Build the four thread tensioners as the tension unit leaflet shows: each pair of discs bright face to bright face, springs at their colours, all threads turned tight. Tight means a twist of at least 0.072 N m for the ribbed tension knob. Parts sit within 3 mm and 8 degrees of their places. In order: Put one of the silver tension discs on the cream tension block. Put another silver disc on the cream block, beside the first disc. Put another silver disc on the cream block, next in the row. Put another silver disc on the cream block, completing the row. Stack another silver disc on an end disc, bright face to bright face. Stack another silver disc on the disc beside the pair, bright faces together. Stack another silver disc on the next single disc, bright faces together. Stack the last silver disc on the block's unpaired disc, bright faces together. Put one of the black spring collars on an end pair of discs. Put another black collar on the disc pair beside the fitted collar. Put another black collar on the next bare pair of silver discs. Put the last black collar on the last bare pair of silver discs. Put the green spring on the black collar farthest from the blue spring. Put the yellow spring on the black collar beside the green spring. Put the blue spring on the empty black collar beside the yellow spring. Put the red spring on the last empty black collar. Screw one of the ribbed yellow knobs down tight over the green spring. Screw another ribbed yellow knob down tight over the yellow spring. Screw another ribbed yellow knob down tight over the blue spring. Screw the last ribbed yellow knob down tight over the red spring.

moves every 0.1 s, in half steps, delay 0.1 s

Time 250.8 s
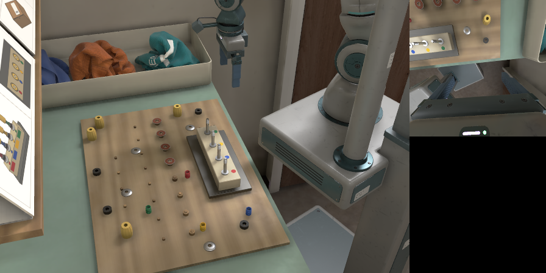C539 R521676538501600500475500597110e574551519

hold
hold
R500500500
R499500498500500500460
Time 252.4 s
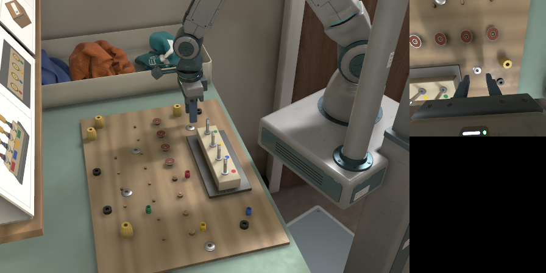C539 R494703526500600500474500596038e539570520

R498508501
hold
hold
hold
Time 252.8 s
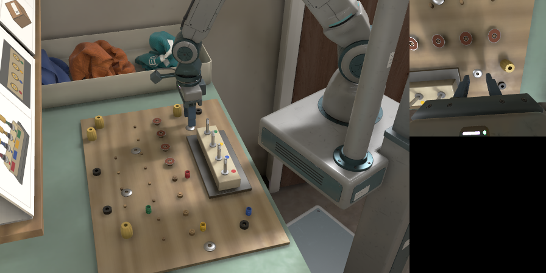C539 R493704526500600500474500596038e538570520

R502510499
R502522499
R502528499
R500524500
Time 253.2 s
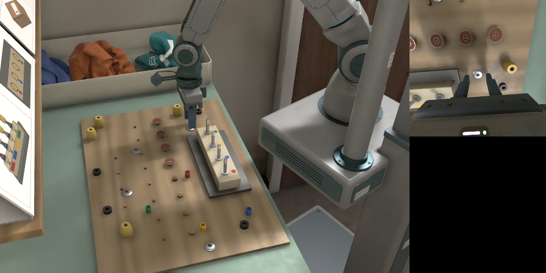C539 R494708526500600500474500596038e536573521

R500518500
R500512500
hold
hold
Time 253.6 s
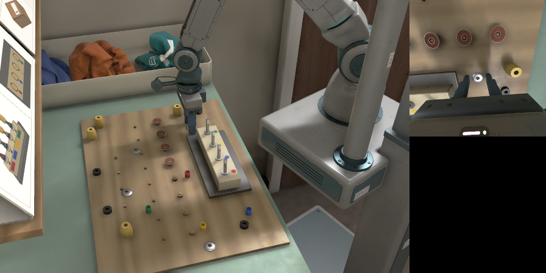C539 R494711525500600500474500596038e534574521

R501500502500502500482
hold
R500500500500500500500
hold
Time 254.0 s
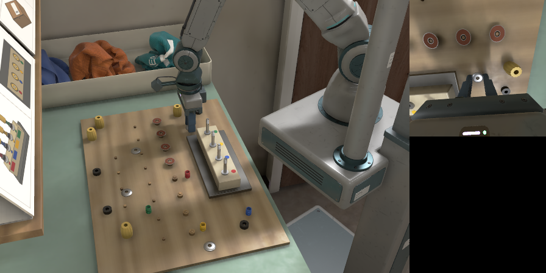C539 R494711526500600500474500597025e534574521

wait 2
R500480500
R503458498
R511428483
R521412467
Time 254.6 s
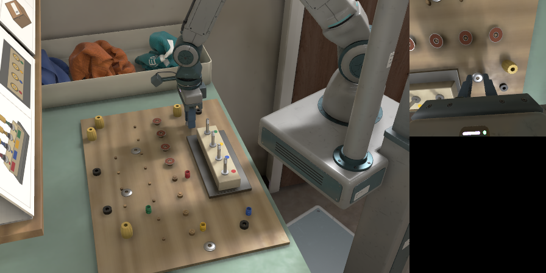C539 R494703525500600500474500597025e539569520

R532406450
R540414440
R541426439
R537440444
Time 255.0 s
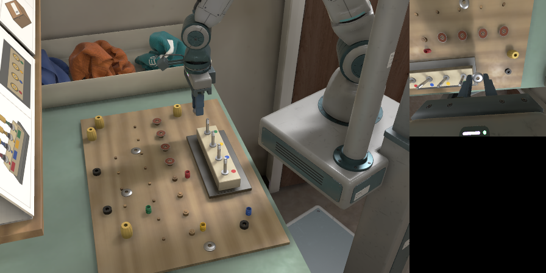C539 R502686513499600500474500597025e556558513

R527470458
R517500472
R508518487
R502518496
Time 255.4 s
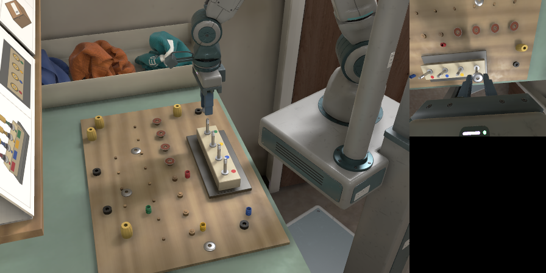C539 R506683507500600500474500597025e560555510

R502512499
R500508500
hold
hold
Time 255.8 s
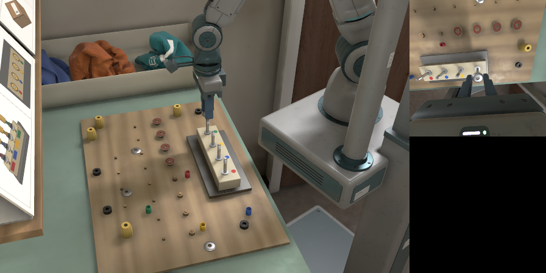C539 R506685507500600500474500597025e558556510

hold
R502506499
R502512499
R502516499
R502516499
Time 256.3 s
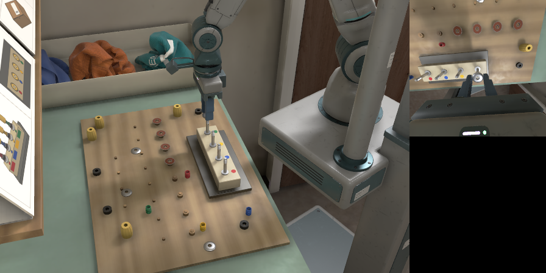C539 R506687507500600500474500597025e557557510

R502514499
R501512502
R501518502
R500528500
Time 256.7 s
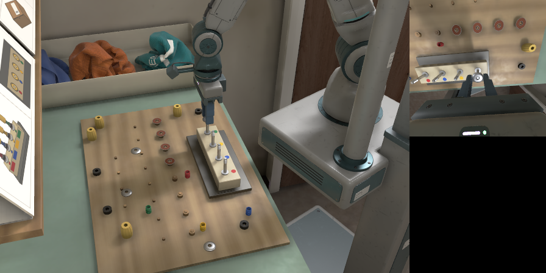C539 R506690507500600500474500597025e554558510

R500540500
R500542500
R500536500
R500524500
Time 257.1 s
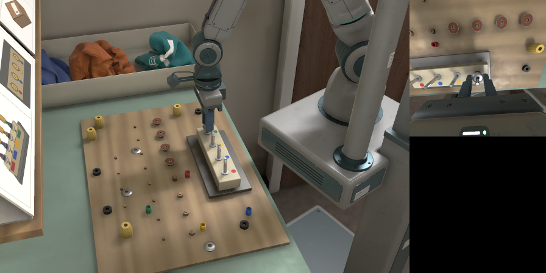C539 R506697507500600500474500597025e548562510

R500512500
R500506500
hold
hold
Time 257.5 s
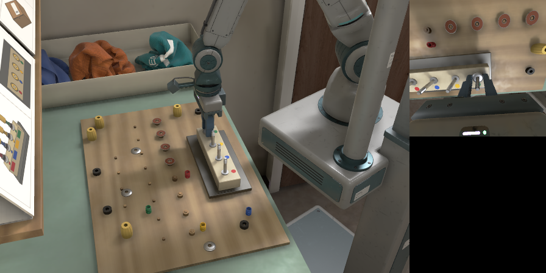C539 R506700507500600500474500597025e546563510

R500502500500500500510
hold
hold
hold
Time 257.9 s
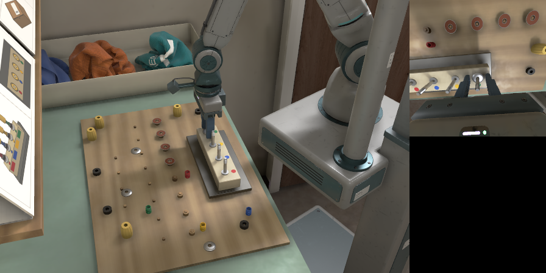C539 R506700507500600500474500597035e546563510

hold
hold
R500482500
R500464500500500500503
R498444501500502500500
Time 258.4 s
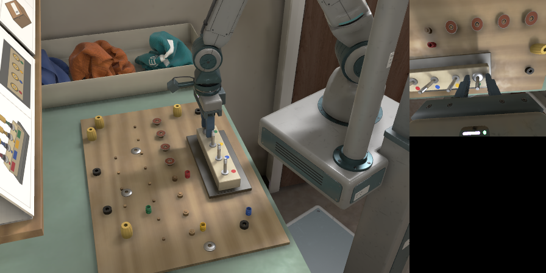C539 R506697506500600500474500597035e549561510

R493438500500504500500
R472454497502506499500
R448480494502510499500
R421510490499512498500e450532485
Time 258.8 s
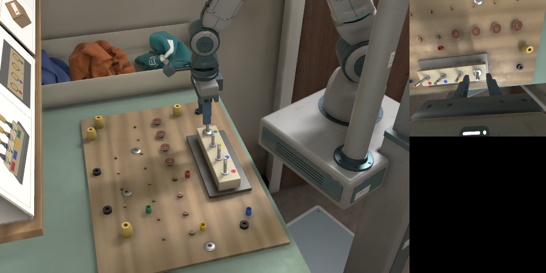C539 R503687506500600500477500597038e555558510

R406528488500512500500e430546484
R400540487500512500500e421556485
R397542486500512500500
R400542487500512500500
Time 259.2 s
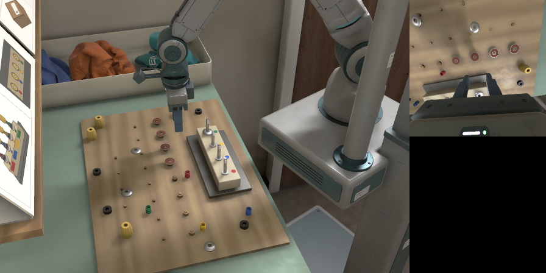C539 R481694503501600500487500599038e538569506

R402540486501512502500
R409540489499512503500
R417538490499512503500
R439532495500512500500
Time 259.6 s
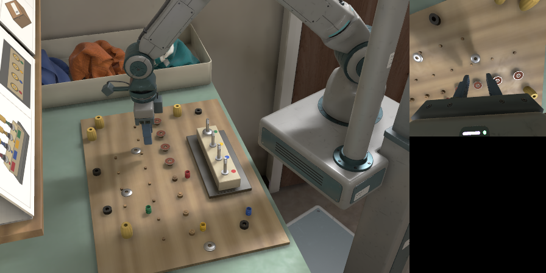C539 R463702501501600500495500600038e525583504

R462526497501510502500
R483518497
R494512499
hold
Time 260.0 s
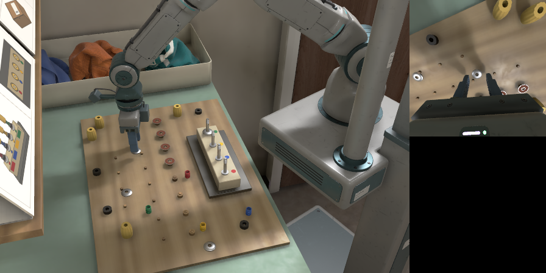C539 R457706500500600501500499600038e521588503

R500502500
R500500500
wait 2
R502510499499502498500
R502518496
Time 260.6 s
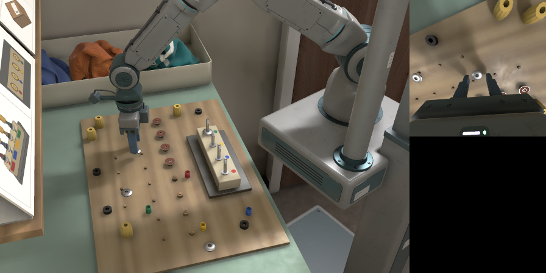C539 R457707500500600500499500600038e521589503

R501522497
R499514498
R500508500
hold
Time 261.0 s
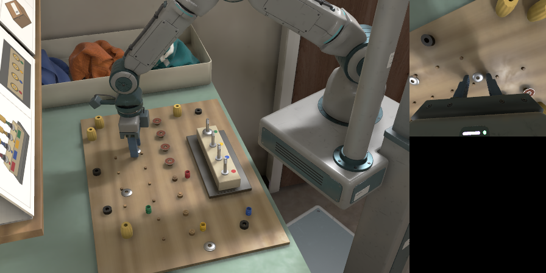C539 R457710500501600500500500600038e520591503

hold
R503500501500500500481
hold
hold
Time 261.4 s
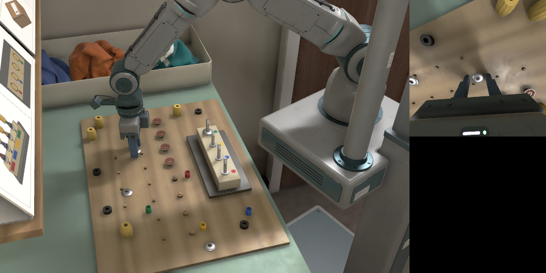C539 R458710500501600500500500600026e520591503

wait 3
R500482500498498501500
R504460499498496501500
R527440497500494500500
R555434492500490500500
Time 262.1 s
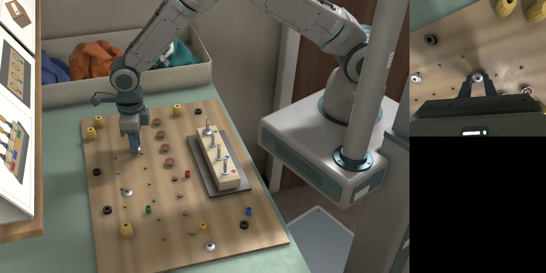C539 R458705500500600499498501600026e523586504

R582438489500488500500
R599448490500490500500
R605458488502490499500
R607462487502490499500
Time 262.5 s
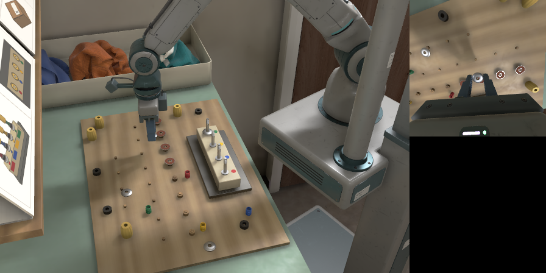C539 R475694498499600500491500600026e537570504

R607462487501488497500
R607462487499488498500
R598466488499488498500
R589476489500490500500
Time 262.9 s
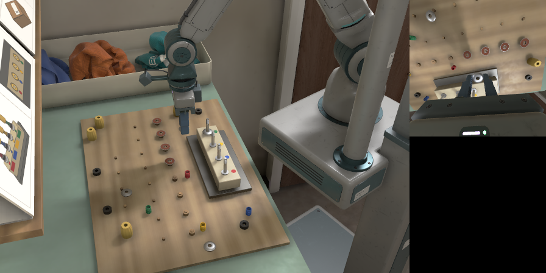C539 R496687495500600500483500599026e553559504

R567490492502490499500
R546502493501490497500
R524510496499492498500
R512512499500494500500
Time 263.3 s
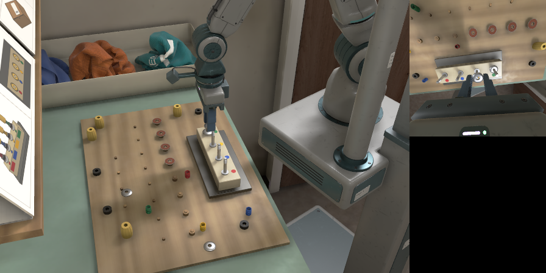C539 R508685493500600500477500597026e559556504

R504512499
R500508500500498500500
hold
hold
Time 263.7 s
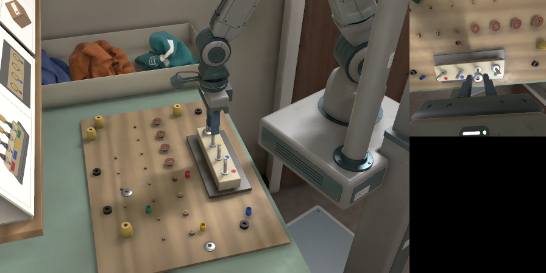C539 R509687493500600500474500597026e558556503

hold
R500502500
hold
hold
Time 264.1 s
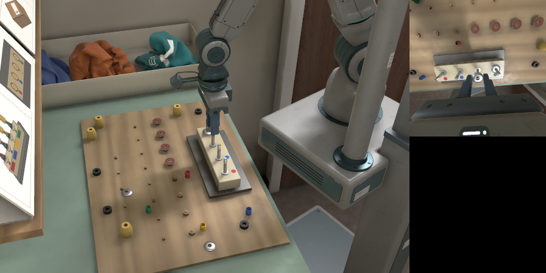C539 R509687493500600500474500597026e558557504

R503502501
R504504499
R502504499
R500506500
R500508500
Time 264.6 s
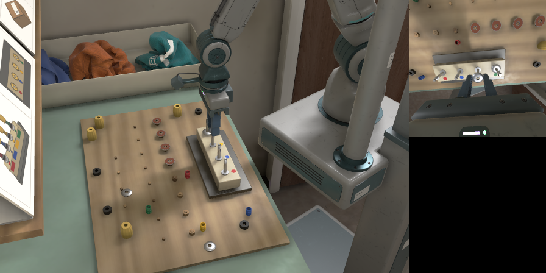C539 R510688493500600500474500597026e557557503

R500514500
R500522500
R500534500
R501542502
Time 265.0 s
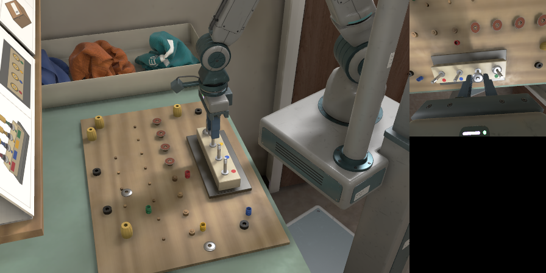C539 R510692493500600500474500597026e553559503

R500540500
R500530500
R500518500
R500508500
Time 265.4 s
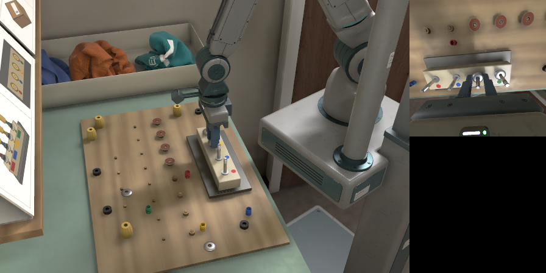C539 R509699493500600500474500597026e548562502

R500504500
hold
hold
R500502500500500500510
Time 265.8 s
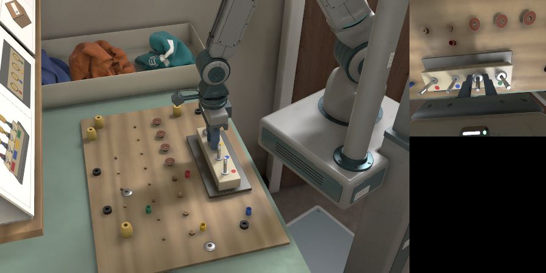C539 R509700493500600500474500597026e548563502

R500502500500500500509
hold
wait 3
R500482500
R500462500500500500503
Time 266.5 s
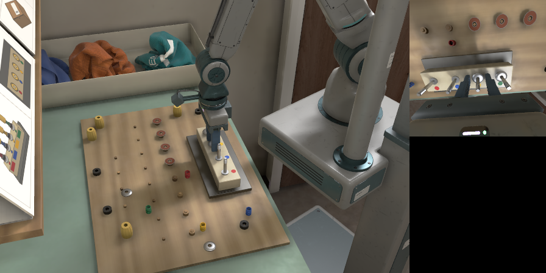C539 R509700493500600500474500597035e547563502

R500440500500502500500
R493434497500504500500
R473450484500508500500
R451478470500512500500
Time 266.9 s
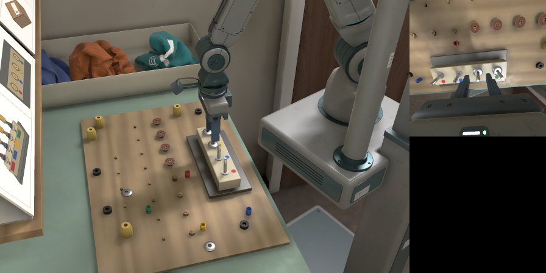C539 R509688493500600500476500597038e557557503

R427506455500514500500e455528468
R415522448500514500500
R410530444500514500500
R410534444500514500500
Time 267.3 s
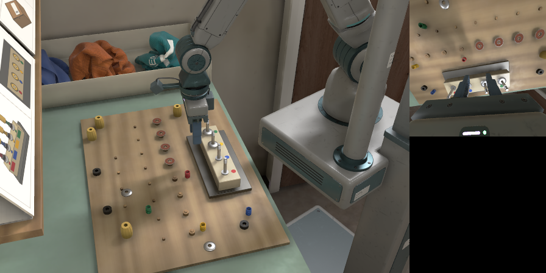C539 R496689485500600500484500599038e549562498

R410534444500514500500
R410534444500514500500
R409532443499512503500
R410532444499512503500
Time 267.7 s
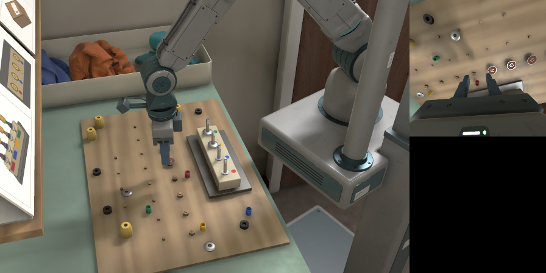C539 R478695474501600500494500600038e536574491

R417532447499514503500
R425532456500514500500
R445528467500514500500
R464524478500512500500
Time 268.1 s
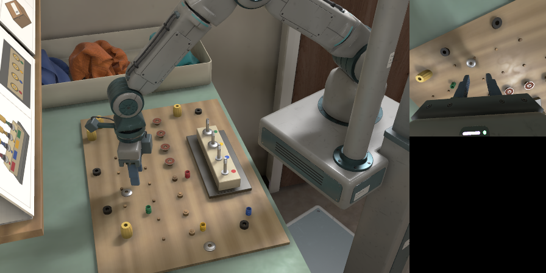C539 R459702462501600500504500600038e524591483

R483518489
R495512496
R500506500499500503500
hold
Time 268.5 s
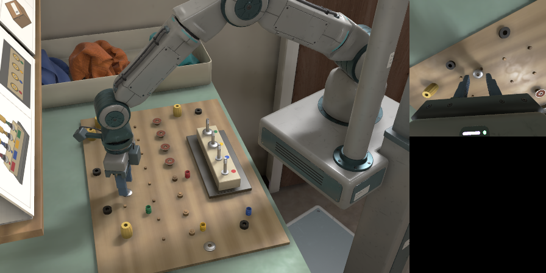C539 R456706460501600500509500600038e522594481

hold
hold
R500510500
R498520501
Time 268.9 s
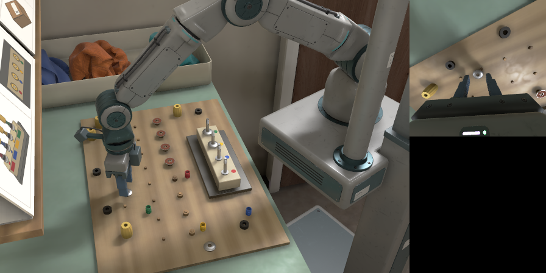C539 R456707460500600500509500600038e522594481

R498522501
R500516500
hold
hold
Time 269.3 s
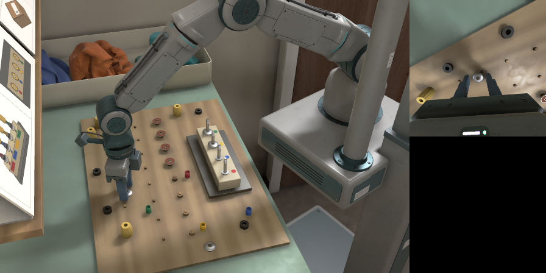C539 R456710460500600500509500600038e521596481

R501500502
R501500502500500500482
hold
hold
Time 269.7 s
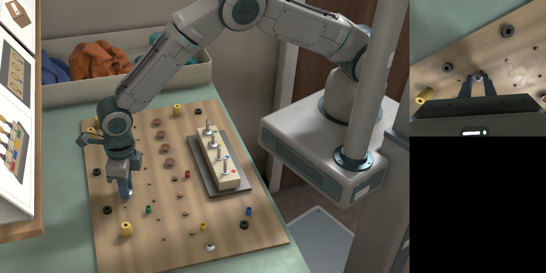C539 R456710460500600500509500600025e521596481

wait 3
R500482500500498500500
R504462502500496500500
R524442508500492500500
R550438517500490500500
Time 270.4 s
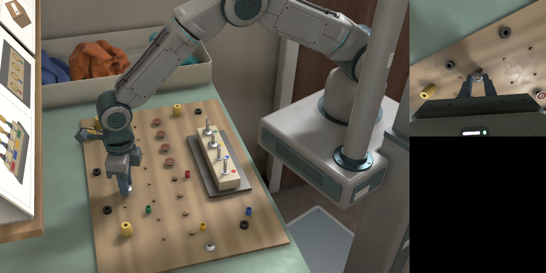C539 R457705460500600500507500600025e522594482

R574442525500488500500
R589454532499486498500
R598464536499486498500
R601466536502488499500
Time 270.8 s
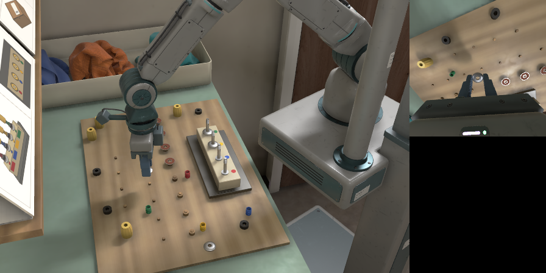C539 R472695466500600500498500600025e532579486

R601466534502488499500
R600466535502488499500e571440520
R598468536499488498500e573444524
R598468536499488498500
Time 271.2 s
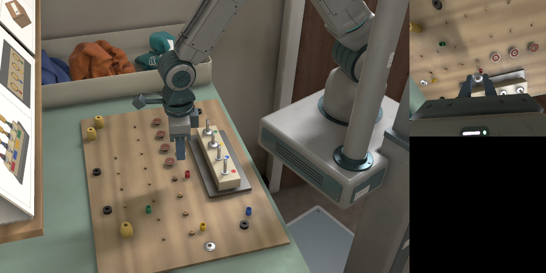C539 R494688474499600500488500599025e549563492

R590474531499486498500
R578482527502486499500
R557496520502488499500
R538504513502488499500
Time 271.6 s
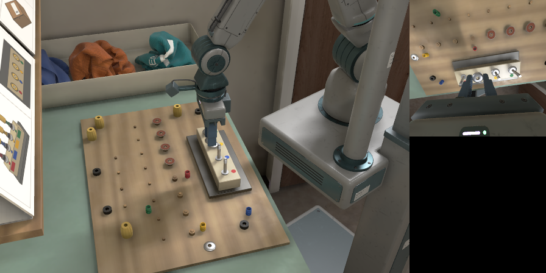C539 R510684479500600500479500598025e561556497

R519512507500490500500
R508514502500494500500
R503512501
R500508500
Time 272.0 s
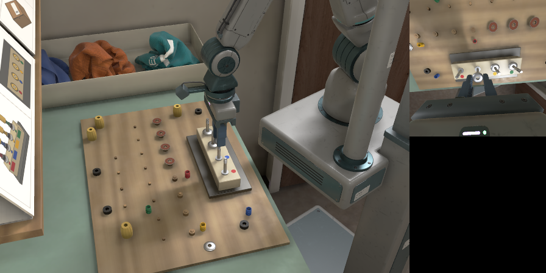C539 R513686480500600500475500597025e560556497

hold
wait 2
R503504501
R503508501
R503512501
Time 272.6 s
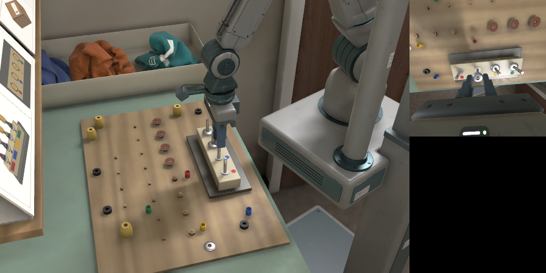C539 R513687480500600500475500597025e560556497

R500512500
R500520500
R500528500
R500538500
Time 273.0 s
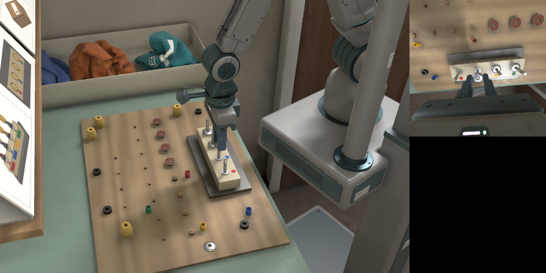C539 R513691480500600500475500597025e556558496

R500542500
R500538500
R500524500
R500512500
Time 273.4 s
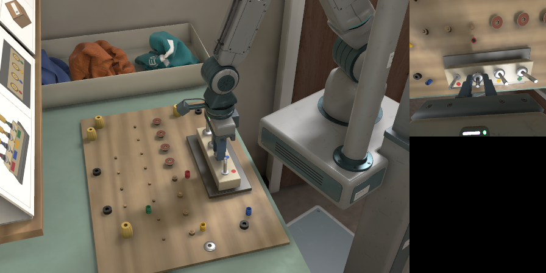C539 R513699480500600500475500597025e550562494

R500506500
hold
hold
R500500500500498500510
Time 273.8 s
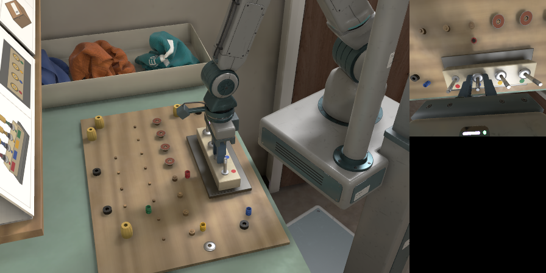C539 R513700480500600500475500597025e550562494

hold
hold
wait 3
R500482500
R500462500500500500503
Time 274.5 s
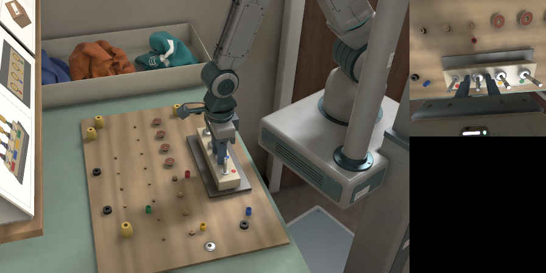C539 R513699480500600500474500597035e550562494

R501438497
R500428493
R497440471
R495466446
